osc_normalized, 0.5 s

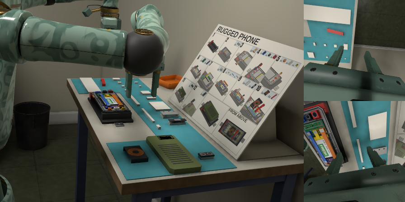R 519 -82 64, 1 -1 -100, 100 2 1, 68. L 502 291 113, 0 0 -100, 11 99 0, 58. Base. Camera 167 -1055 403, 35 88 -33, 94 -34 10

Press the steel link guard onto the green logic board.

[0.453, -0.171, -0.128, 0.006, 0.020, -0.002, -0.23, 0.000, 0.000, 0.000, 0.000, 0.000, 0.000, -0.05, 0.000, 0.000, 0.000]
